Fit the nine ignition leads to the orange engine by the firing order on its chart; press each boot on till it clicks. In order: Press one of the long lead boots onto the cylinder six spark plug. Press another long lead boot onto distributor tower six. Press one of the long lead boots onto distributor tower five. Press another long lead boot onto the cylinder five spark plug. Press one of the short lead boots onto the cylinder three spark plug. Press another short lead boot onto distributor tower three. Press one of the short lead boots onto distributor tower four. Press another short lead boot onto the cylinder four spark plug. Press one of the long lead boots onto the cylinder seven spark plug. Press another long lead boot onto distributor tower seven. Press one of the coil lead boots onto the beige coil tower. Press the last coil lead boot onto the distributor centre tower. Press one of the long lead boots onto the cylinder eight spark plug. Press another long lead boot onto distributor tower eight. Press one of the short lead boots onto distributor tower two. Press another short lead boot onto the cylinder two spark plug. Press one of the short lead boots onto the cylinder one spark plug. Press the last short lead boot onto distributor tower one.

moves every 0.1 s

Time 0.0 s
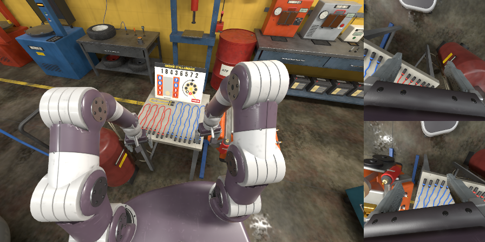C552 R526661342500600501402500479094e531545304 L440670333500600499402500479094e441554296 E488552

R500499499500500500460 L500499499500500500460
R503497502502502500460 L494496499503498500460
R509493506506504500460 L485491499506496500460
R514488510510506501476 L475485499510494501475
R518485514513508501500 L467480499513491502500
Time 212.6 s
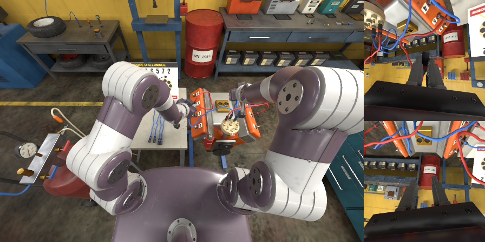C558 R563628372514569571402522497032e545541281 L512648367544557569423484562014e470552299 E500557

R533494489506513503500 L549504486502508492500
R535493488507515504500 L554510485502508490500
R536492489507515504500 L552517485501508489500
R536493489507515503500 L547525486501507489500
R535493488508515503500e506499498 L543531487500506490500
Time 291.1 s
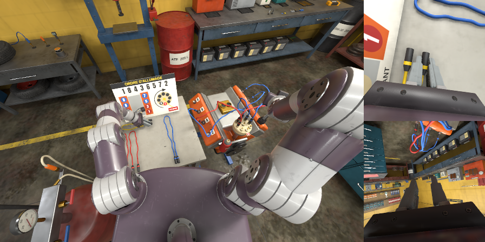C558 R603622359546551573415500553030e553540278 L433722381554583514526500403015e419620332 E500557

R486501500500497500500 L497473498
R479502501500495500500 L494462497501502502500
R473503501500494500500e496496501 L494460495502504504500e500478499
R470503501500492501500 L494463494503508508500
R468503502499492501500 L494469493505511512500
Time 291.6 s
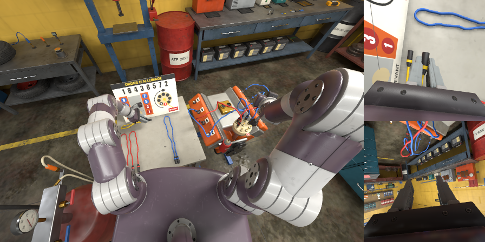C558 R591624360539551577411500545050e550540277 L431706379549586515521505402015e420604329 E500557

R467504503499491501500 L494474493505513513500
R467504503500491500500 L494475493504514513500
R467504502500491500500 L494475493504514513500
R466504502500490501500 L494475493503514513500
R466504502499490501500 L494475493503514513500
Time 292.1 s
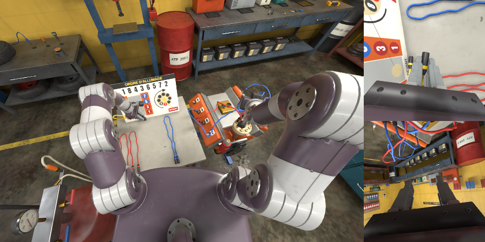C558 R573626361526552581405500530050e547540276 L427693376531594513494515401015e425587325 E500557

R467504502499490501500 L494475493503514513500
R466504502500490501500 L494475493503514513500
R466504502500490500500 L494475494503514513500
R466503502499490500500 L494475494503514513500
R466503502499490501500 L495475494503514513500
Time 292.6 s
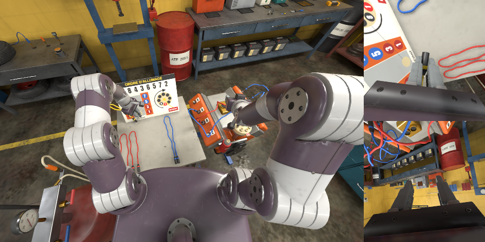C558 R555629363512553584401501514050e544540277 L424681373512598513466517408015e430574320 E500557

R466504501500490501500 L495475495503514513500
R466504501500490500500 L496474495504515512500
R466504501499490500500 L497473495504516511500
R466503502499490501500 L497472495504516510500
R466503502500490501500 L498471496504517508500
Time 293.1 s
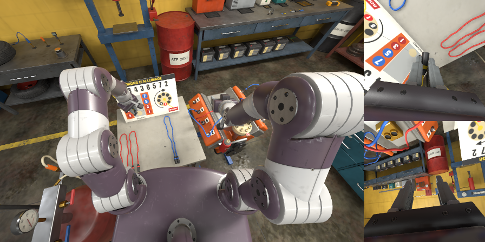C558 R537631364498554584400500497050e541541279 L422668371496598520438513422015e435562311 E500557

R467504501500490500500 L499471496504517506500
R470503501500491500500 L499471497504517506500
R474502501500492501500 L500471497504517506500
R480502500500493501500 L501471497504518506500
R486501500500495500500 L502471497504517507500
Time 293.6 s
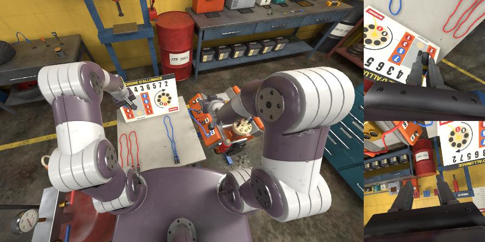C558 R523633365486554583402500483050e538542283 L421653370493595529416510447015e438553301 E500557

R492500499 L502472498504517507500
L502472498504517507500
R500499499 L503472498504517507500
L503473499504517508500
L504473500504516508500
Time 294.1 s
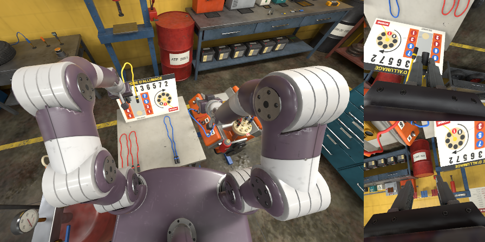C558 R521633366484555582402500481050e537542283 L423638370491592539403501477015e440546291 E500557

L504472499504516508500
L504472499503516509500
L504472499503516509500
L504473499504516509500
L504473499504516509500
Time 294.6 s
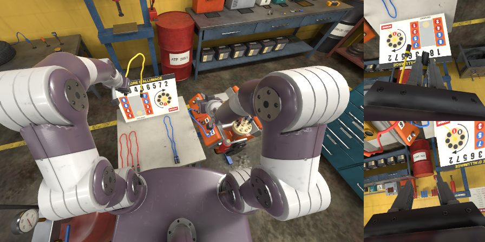C558 R521633366484554582402500481050e537542283 L424624370490587547401485507015e443542282 E500557

L504473499503516509500
L504474499503515509500
L503478499503512508500
L502483499502509506500
L501491499501505503500
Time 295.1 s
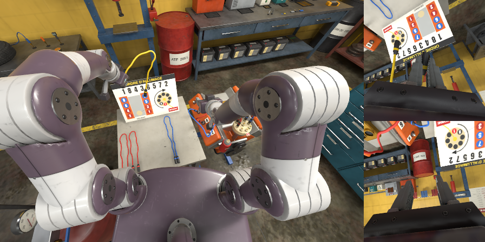C558 R521633366484554582402500481050e537542283 L426612370490584554409470529015e445539275 E500557

L501496500
hold
hold
hold
hold
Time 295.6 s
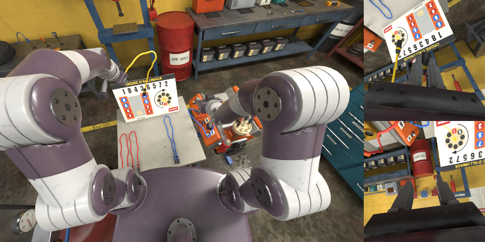C558 R521633366484554582402500481050e537542283 L426612370490583554410469530015e445539275 E500557

hold
R499499499
hold
hold
hold
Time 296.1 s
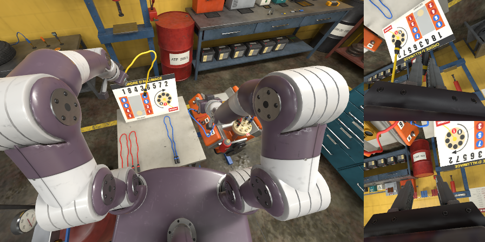C558 R520633366484554582402500481050e537542283 L426612370490583554410469530015e445539275 E500557

hold
hold
R489498500499497505500
R477497501498494509500
R467495503496491512500
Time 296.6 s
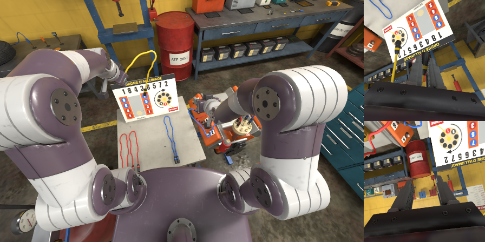C558 R517633366479554581403496478050e537542284 L426612370490583554410469530015e445539275 E500557

R460494504495488514500
R456494504494487514500
R453494503493486513500
R450493503491485511500
R448493503490484508500
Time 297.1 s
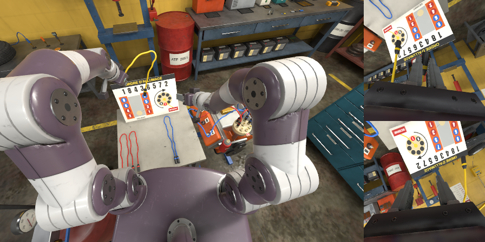C558 R492629369448555565415469458050e534543290 L426612370490583554410469530015e445539275 E500557

R446494504490484505500
R443494504491484502500
R443493505492486498500
R446493505494489496500
R456493504497492496500
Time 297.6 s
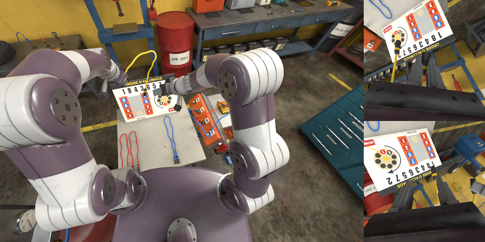C558 R466627371435563542427460445050e524546300 L426612370490583554410469530015e445539274 E500557

R468494503499495496500
R483496501
hold
R500498499
hold
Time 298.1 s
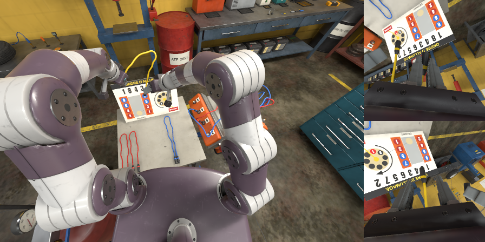C558 R454626373435567537428463442050e519548301 L426612370490583554410469530015e445539274 E500557

hold
R493507505503500501500
R486515512505501501500
R483519515506501501500
R483518514505501501500
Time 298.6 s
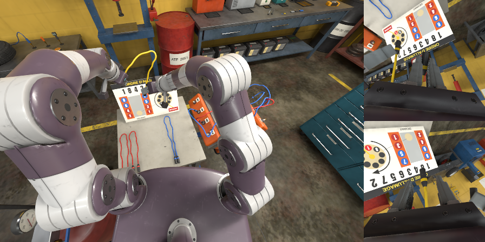C558 R450630377435564540428464440050e515553306 L426612370490583554410469530015e445539275 E500557

R485514510
R490510507
R495505503
hold
hold
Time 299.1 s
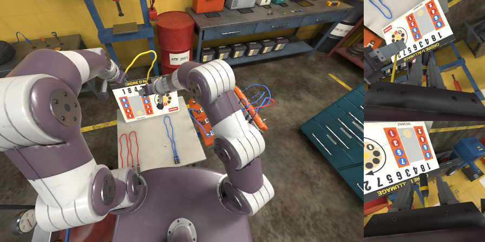C558 R444636381435562543428466440050e511558309 L426612370490583554410469530015e445539274 E500557

hold
hold
R501499499500500500460
R501499499500500500460
R501499499500500500460
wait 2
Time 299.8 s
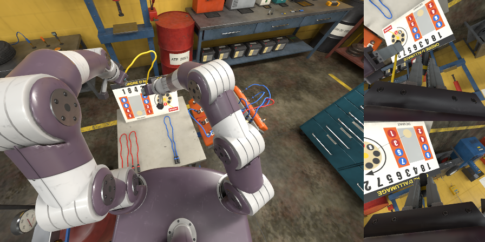C558 R444636381435563543428466440015e511558309 L426612370490583554410469530015e445539274 E500557

hold
R515496496503503500500 L507502497501499499500
R531494494506506500500 L513505496501498497500e501496501
R544492493509509498500 L519507495500496495500e502494503
R551492492510512495500e512493487 L523508495500496493500e502496503
